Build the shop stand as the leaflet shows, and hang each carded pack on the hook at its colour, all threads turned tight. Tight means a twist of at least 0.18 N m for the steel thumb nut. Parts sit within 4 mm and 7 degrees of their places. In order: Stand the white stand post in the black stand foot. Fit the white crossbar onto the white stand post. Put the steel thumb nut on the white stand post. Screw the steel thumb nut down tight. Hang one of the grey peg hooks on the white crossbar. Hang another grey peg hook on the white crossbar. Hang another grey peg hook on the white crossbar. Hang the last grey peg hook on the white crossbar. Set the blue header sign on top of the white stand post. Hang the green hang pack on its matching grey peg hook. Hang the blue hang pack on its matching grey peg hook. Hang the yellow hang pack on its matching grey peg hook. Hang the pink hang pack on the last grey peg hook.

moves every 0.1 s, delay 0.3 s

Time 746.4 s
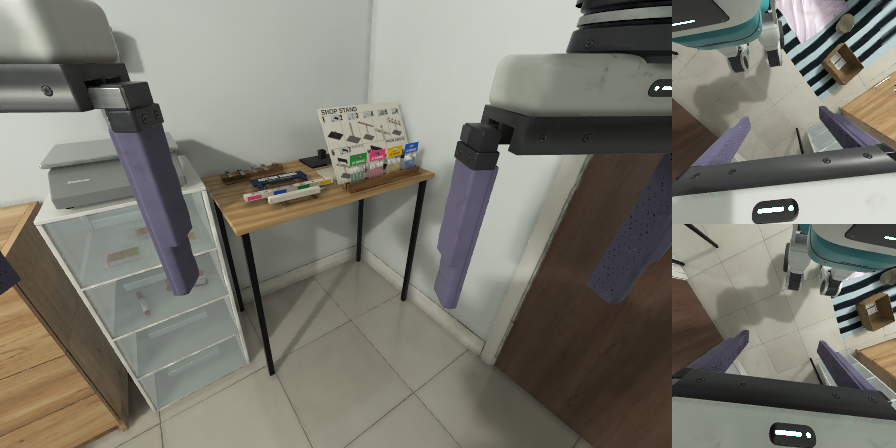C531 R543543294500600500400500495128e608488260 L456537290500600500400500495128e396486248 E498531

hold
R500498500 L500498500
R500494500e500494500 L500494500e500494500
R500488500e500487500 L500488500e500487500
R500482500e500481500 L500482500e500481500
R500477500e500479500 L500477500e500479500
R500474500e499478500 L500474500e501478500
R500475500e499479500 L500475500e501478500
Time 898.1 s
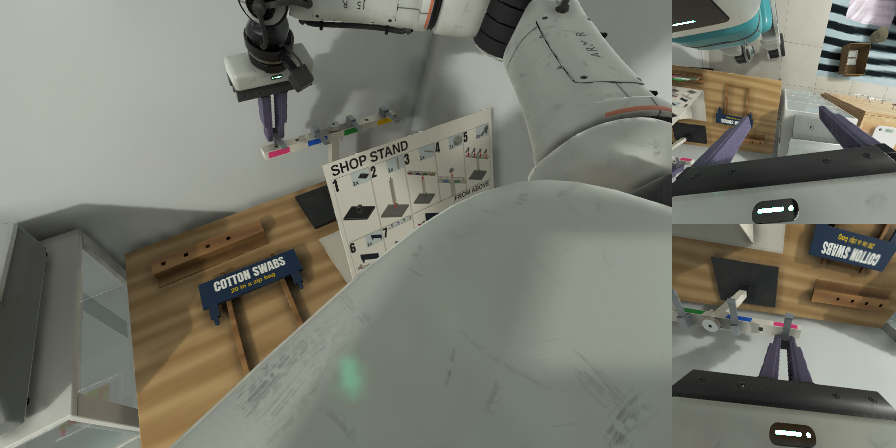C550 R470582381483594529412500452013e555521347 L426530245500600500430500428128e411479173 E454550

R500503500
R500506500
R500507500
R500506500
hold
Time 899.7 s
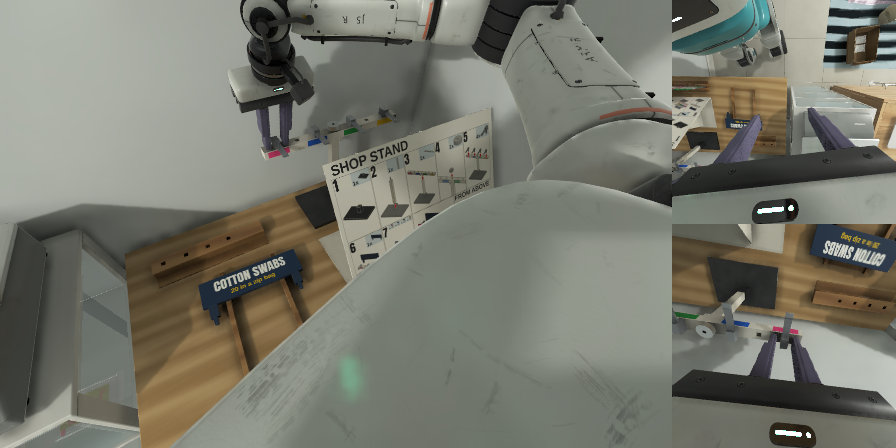C550 R470586381483594529412500452028e555522347 L427539253504600504418506443085e406483178 E454550

L505527524506516497500e490513514
R499499500 L506528526506516497500e489515518
R499493500 L506530527506516497500e490515519
R500486499499501500500 L506531527506516498500
R499482493496506502500 L506531527506516498500
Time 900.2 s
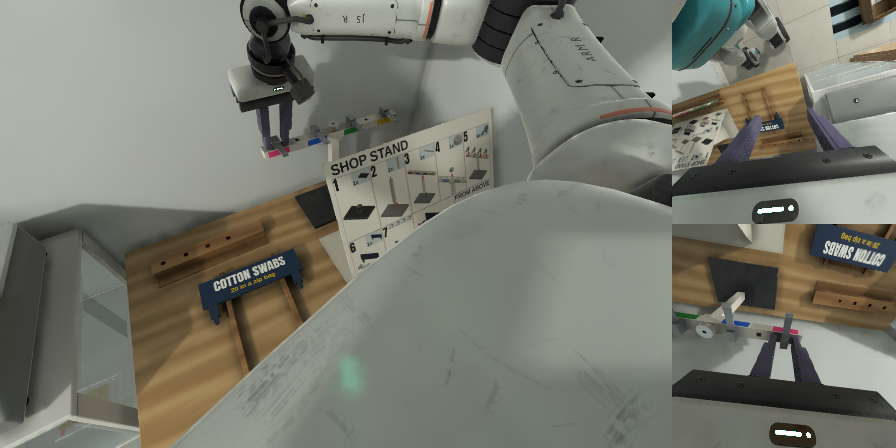C550 R469586381483594530412500452028e554522347 L430554266513599511405515473085e400490186 E454550

R497483486493513505506 L507531527506516498500
R495485479489522507500 L508531527506515498500
R494486474485529507500 L508531528506515498500e496518523
R494487471483533506500 L508532528507515499500
R494488469482534504500e491493499 L508532528507515499500
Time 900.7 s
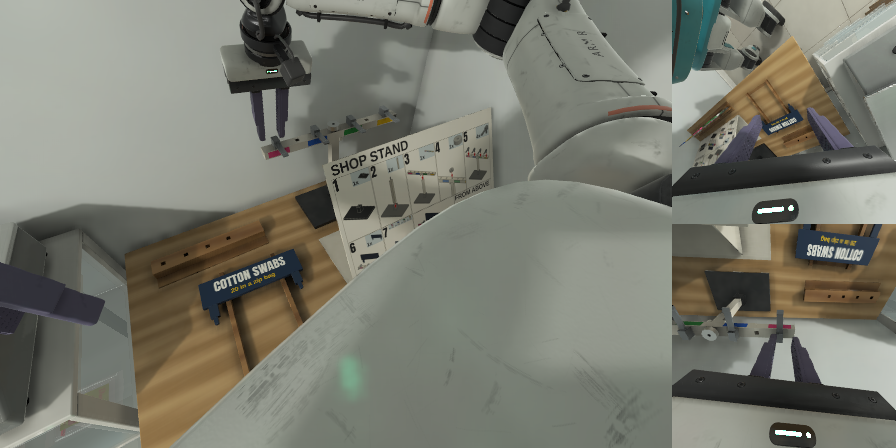C550 R468578375482596523405490470029e554519347 L433571281521596516402521504085e396500198 E454550

R493488468482534502500e490490498 L509532528507515498500
R494489469482534499500 L510532528507515498500
R494490469482535496500 L510532527507514499500
R494490470482535493500 L510531527508514499500
R495491471483534490500 L510530527508515499500e505526522
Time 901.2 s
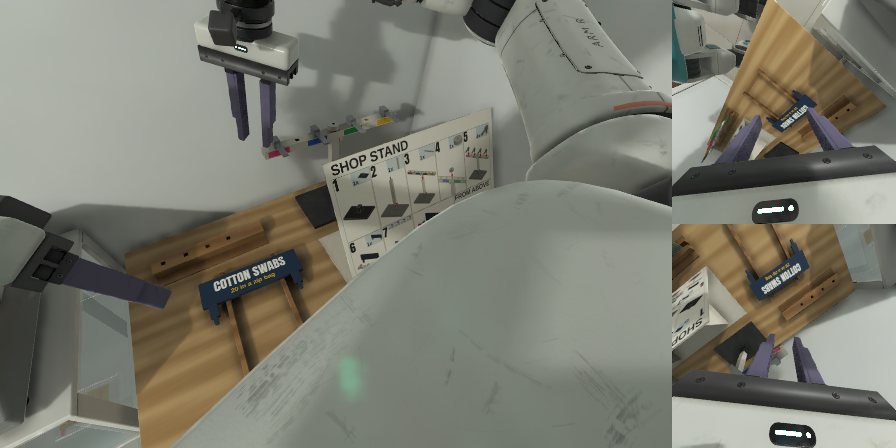C550 R465571359485599502408485536034e549515346 L438588296530593520409522535085e395513212 E454550

R495492472484533488500 L510530526508515499500e507526522
R496494474485533485500 L511529526508515499500e508528520
R497494477486532482500 L511529525509515499500e509531519
R498495479488531480500 L511527524509515499500e510531516
R499496481489530478500 L510526522509515499500e512529516
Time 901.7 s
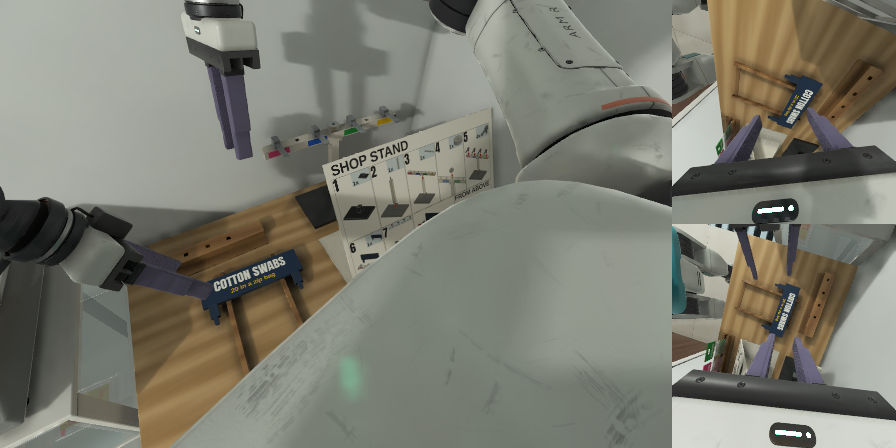C550 R462566343498597477449519584034e536512344 L444605310538590523423517562085e398528224 E454550

R499497484491526478500 L511525521510515499500e513528515
R499498486493521480500 L511525520510514499500e514528513
R499499488495514485500 L511524519509513499500e517528515
R499499492497508491500 L510521517507511499500e518522514
R500500496499504496500 L509516512505507500500
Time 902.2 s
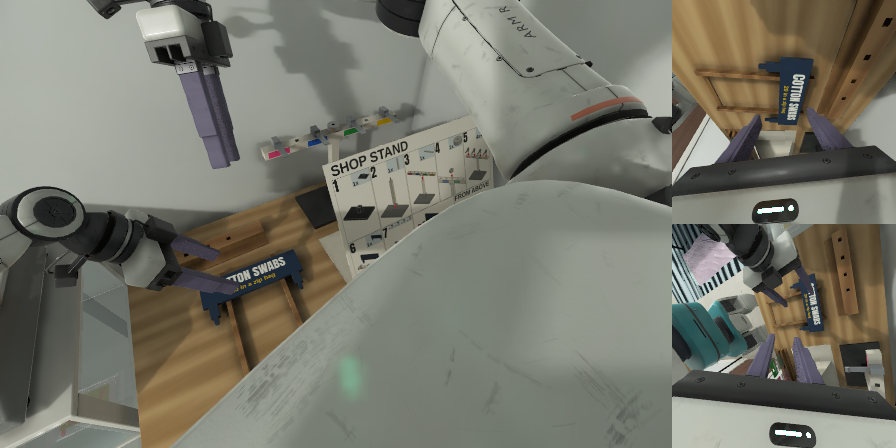C550 R462564333517588455509544589034e521512340 L450619323547584525444506583085e405545234 E454550

L506511508503503500500
L502505504502501500500
hold
hold
hold
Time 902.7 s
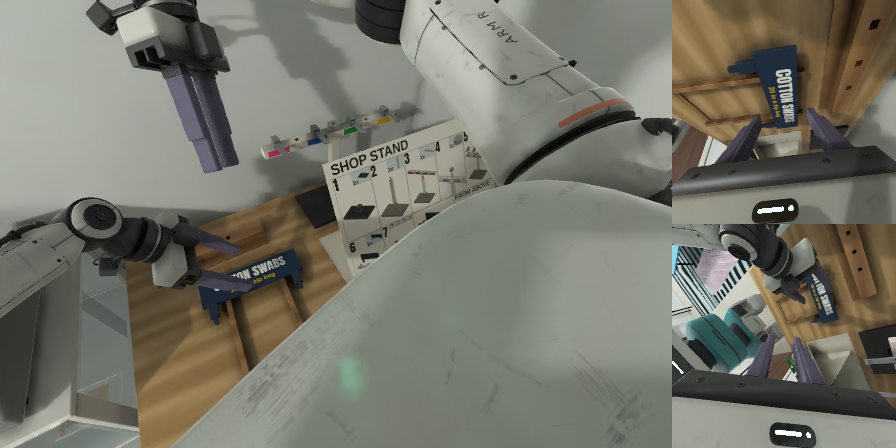C550 R461563331521585451520545587034e518513339 L454627328552582526455500589085e412552239 E454550

L500500500
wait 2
L503504501
L506509503
L510514505499501500500
L512518506
L512518506
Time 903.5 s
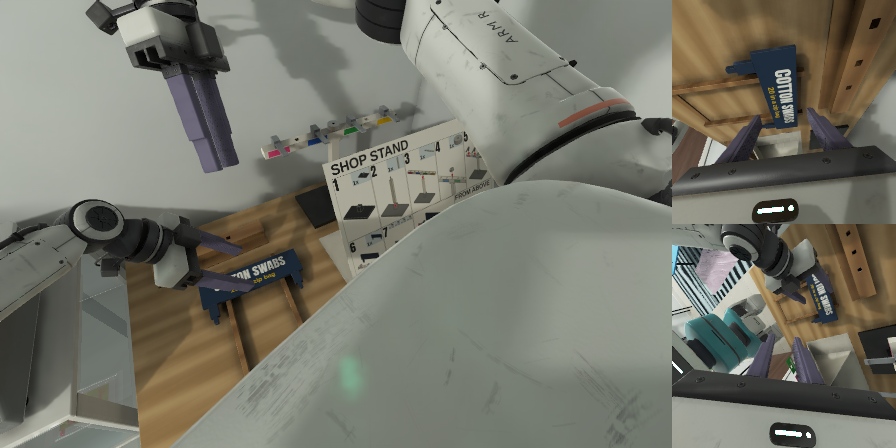C550 R461563331521585451519545587034e518513339 L455628329551582526455500589085e413553239 E454550

L510516505
L508512504
L505509502
L502505502
hold
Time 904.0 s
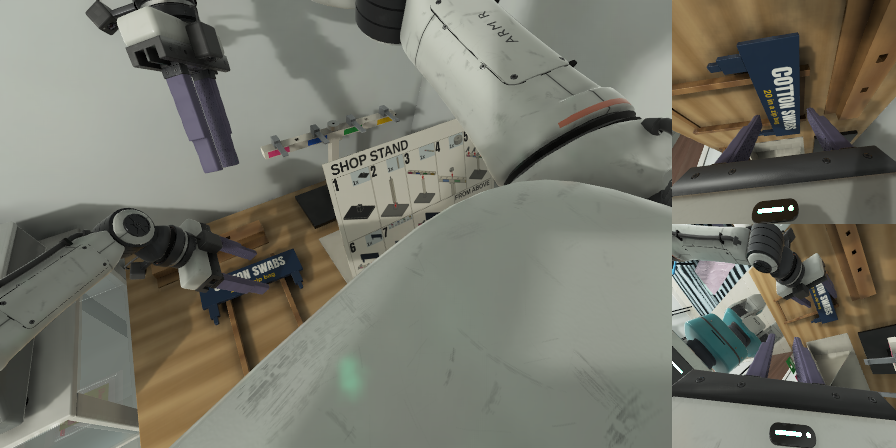C550 R461563331521585451519545587034e518513339 L460637332552582525456501590085e421559244 E454550

L500500500
L500500499500500500460
L500500500500500500460
L500500500500500500460
hold
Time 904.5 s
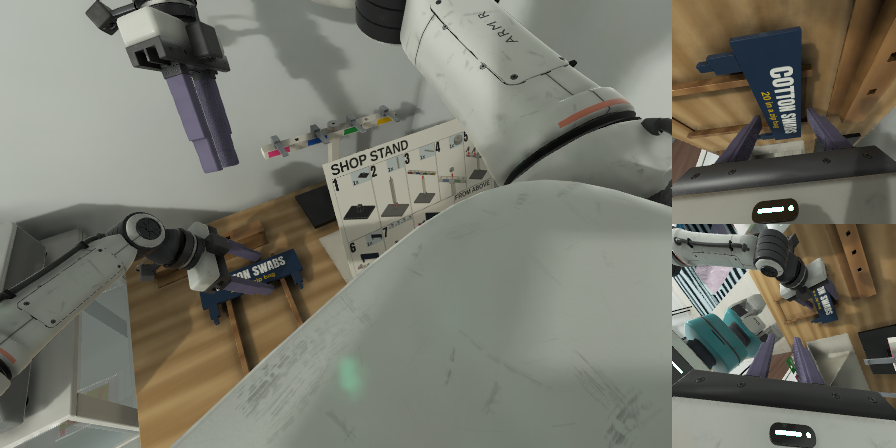C550 R461563331521585451519545587034e518513339 L461639332552582525456501590085e422560244 E454550

L500500500500500500460
L500500500500500500490
L500500500500500500490
L500500500500500500490
hold
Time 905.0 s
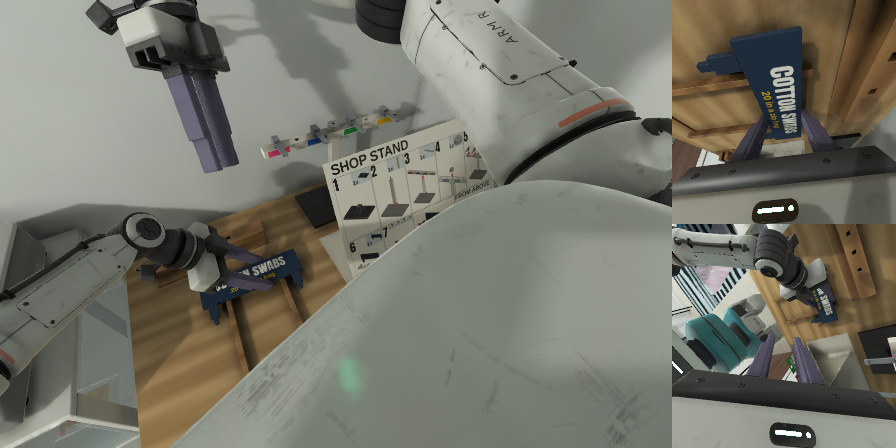C550 R461564331521585451519545587034e518513339 L461639332552582525456501590061e422560244 E454550

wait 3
L500493500
L500485500501501500500
L501480499506504500500e485488493
L503479498511507500500
L504480497514509500500
L505481497515510500500
L506481497516511500500
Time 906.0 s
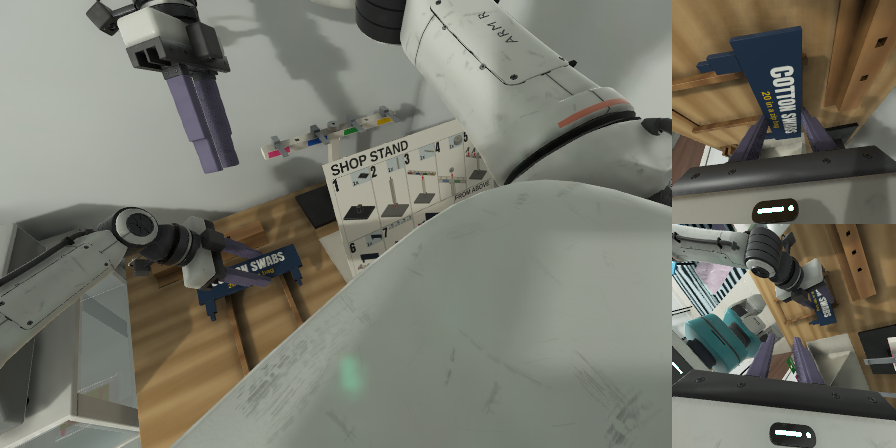C550 R461564331521585451519545587034e518513339 L462632332553580529460493592061e416556241 E454550

L506480496516511501500
L507478495517510501500
L508477494517510501500
L510477494516510501500e488502483
L511477494516509501500e489501484
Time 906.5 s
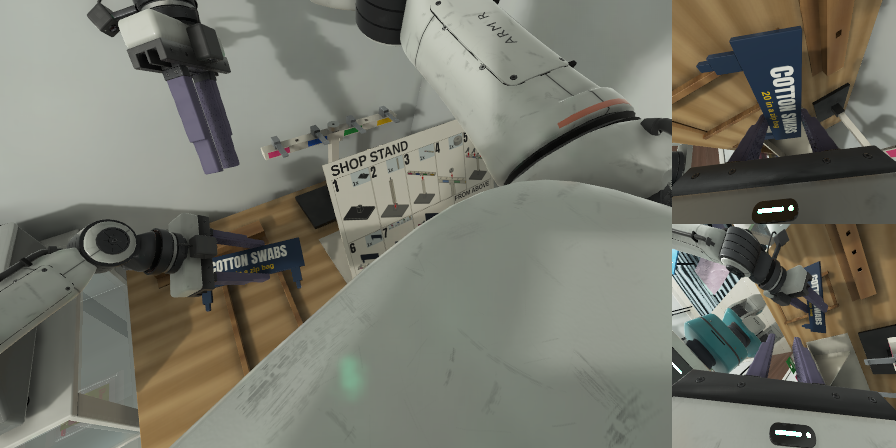C550 R461564331521585451519545587034e518513339 L465621330558570541479464591061e407557231 E454550

L511476493517509501500
R500501500 L511475492517509501500
R500505500 L512475493517509501500
R500510500 L513476493517508502500
R500514500 L514477493517508502500
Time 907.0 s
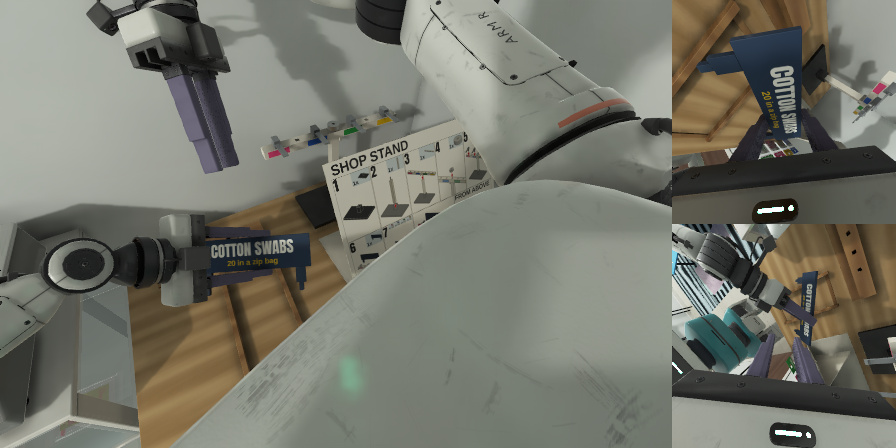C550 R461564331521585451519545587034e518513339 L471607326564557551495436577061e401559222 E454550

R500516500 L513477493517507501500e497508488
R500517500 L512479493516506501500
R500517500 L511480494514505501500
R500515500 L509485495509504501500
R500512500 L506489496505502500500
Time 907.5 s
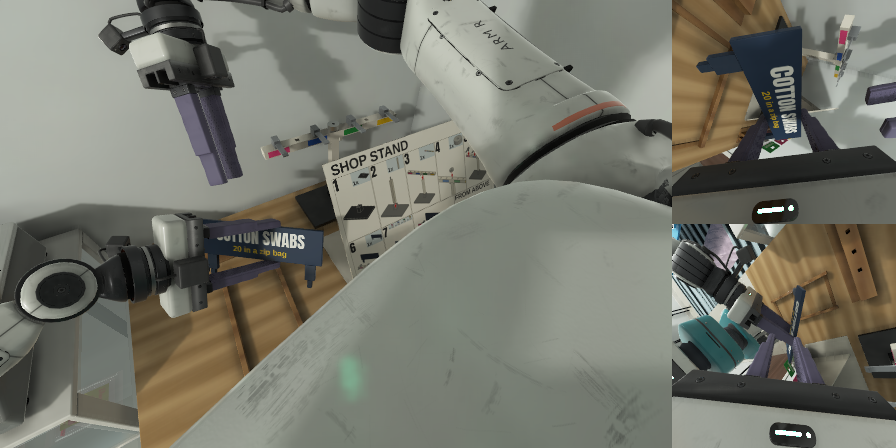C550 R461571331521585451519545587034e518516340 L478595322570542558507416553061e399563215 E454550

R500507500 L504494498502501500500
hold
hold
hold
hold
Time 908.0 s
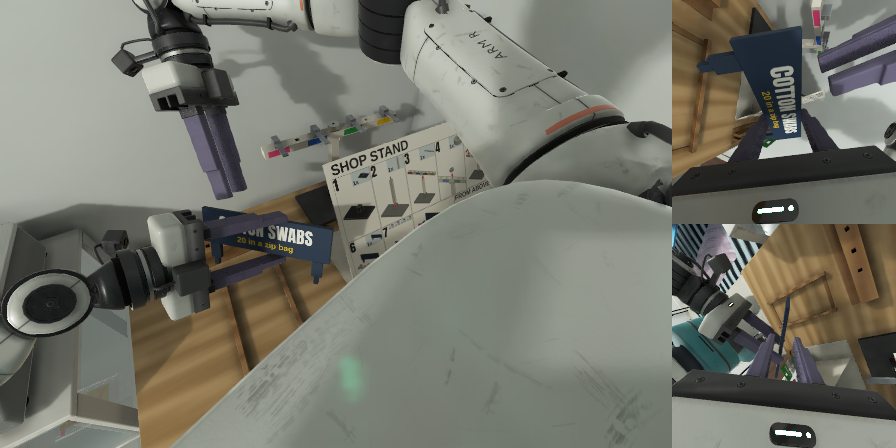C550 R461576331521585451519545587034e519519341 L481590321572537559510411544061e399564214 E454550

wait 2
R500504497
R501509493
R502514491
R503517490
R504518490
R505517490e507502503
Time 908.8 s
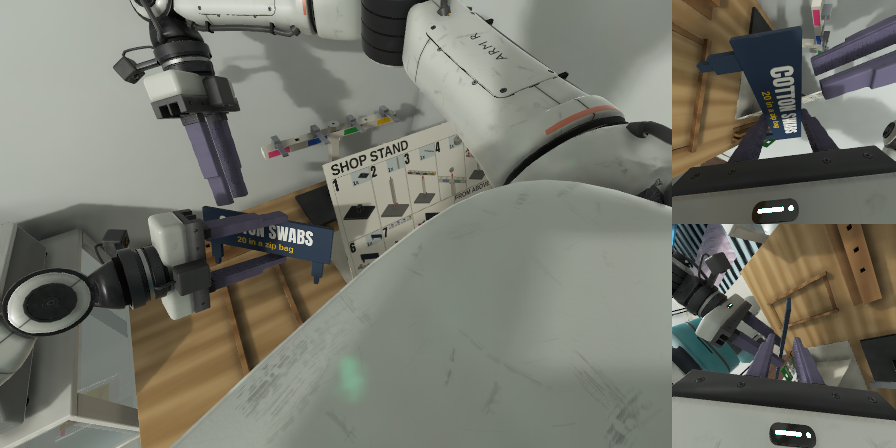C550 R462580329521585451519545587034e520520342 L481590321572537559510411545061e399564214 E454550

R504515491
R503511493
R501506497
hold
hold
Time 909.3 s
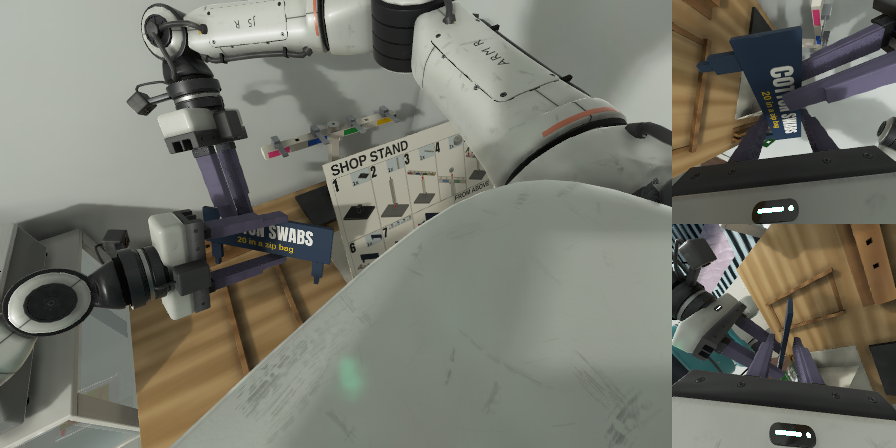C550 R464588324521585451519545587034e523522343 L481590321572537559510411545061e399564214 E454550

R500500499500500500466
hold
hold
hold
hold
hold
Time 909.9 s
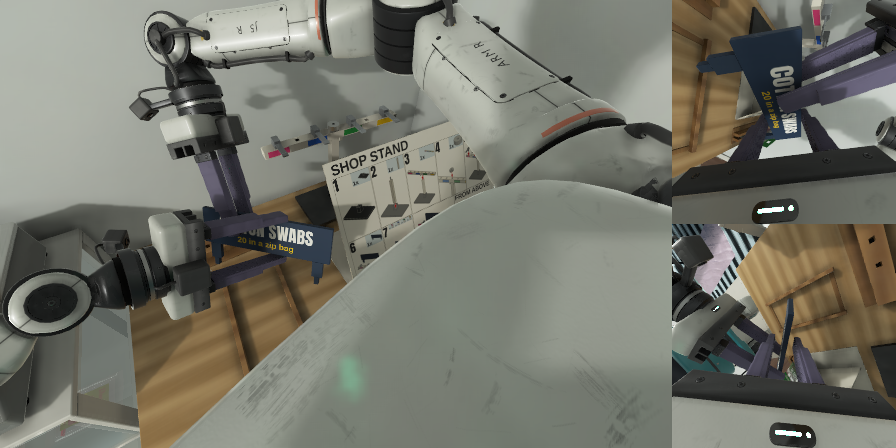C550 R464589323521585451519545587020e523522343 L481590321572537559510411545061e399564214 E454550

hold
hold
L500500500500500500524
hold
hold
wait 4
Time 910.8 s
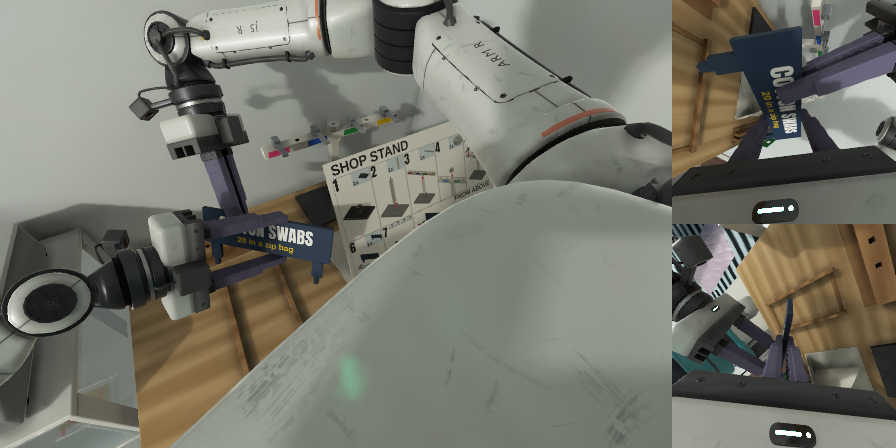C550 R464589323521585451519545587007e523522343 L481590321572537559510411545082e399564214 E454550

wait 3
L497499497
L491496493
L483491487
L476487480e488493475
R500496500 L472485477e487492471
R499489501501499500500 L472485477e489493471
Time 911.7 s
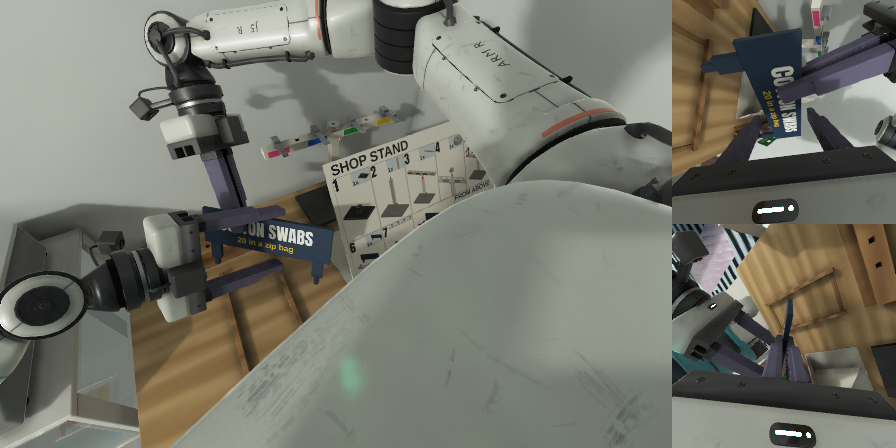C550 R464589323521585451519545587007e523522343 L478589318572538559510411545085e397564210 E454550

R498479503503497503500 L476488481
R496469505506495506500 L483491486
R494467508509493508500 L491495492
R493470510510491509500 L497498497
R493474512511490510500
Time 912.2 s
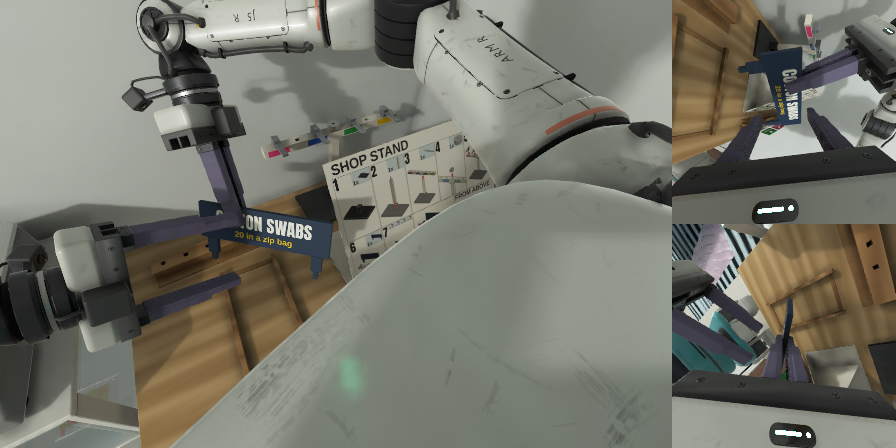C550 R463582324519587455515543589007e525517343 L464581307571538559510411545085e392560196 E454550

R494476513511489510500
R495476515511489509500
R496476517512489509500
R497475520512489508500
R498475524512488507500
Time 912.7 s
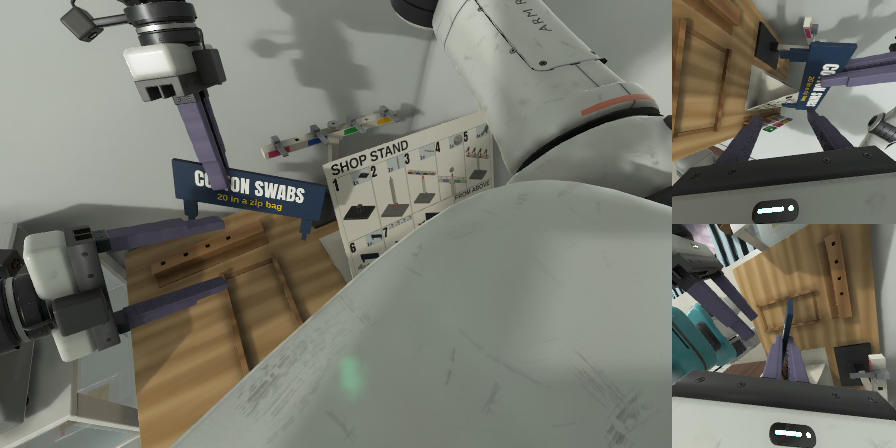C550 R460567330509597476492525596007e529508341 L463580306572537559510411545085e392560195 E454550

R501476529513488505500
R505477533513489503500e510487496
R510481538512489501500e510489497
R516486544511490498500
R522493547509491495500
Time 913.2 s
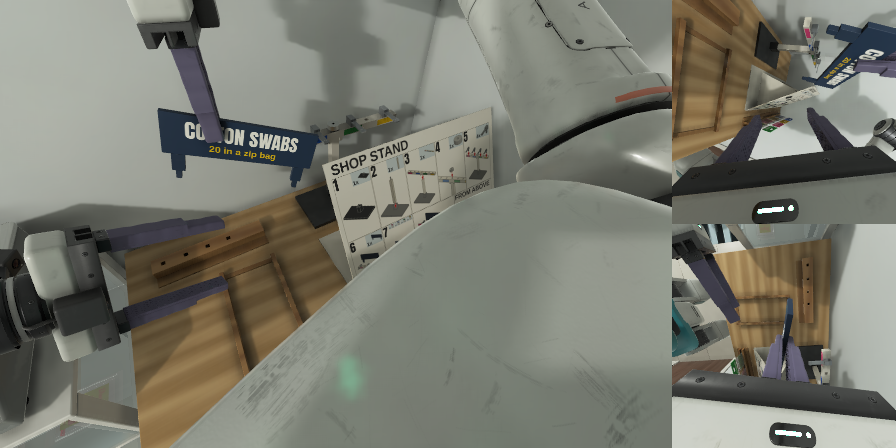C550 R459554344499600500469500595007e534501340 L463580306572537559510411545085e392560195 E454550

R527500547507493492500
R529507544504496489500
R531511542502498487500
R533516539500499487500
R534520536499501488500
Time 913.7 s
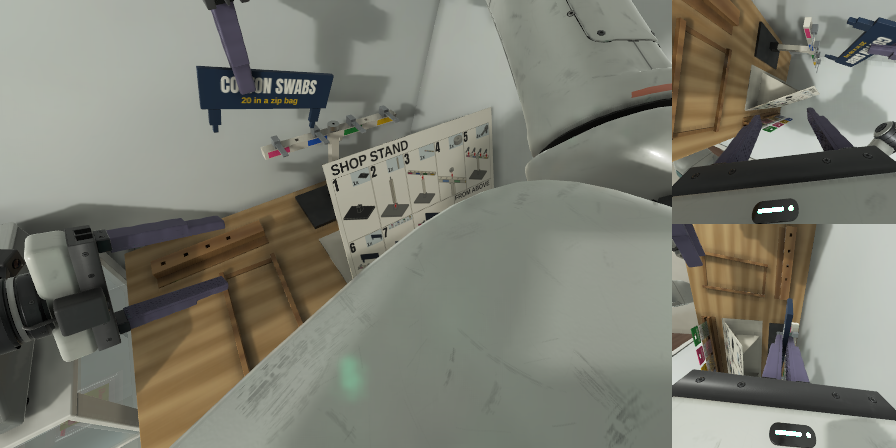C550 R470550368505599516453488587007e537501340 L463580306572537559510411545085e392560195 E454550

R531522533499502490500
R526524528500501494500
R519521520500500497500
R511516511
R505510504
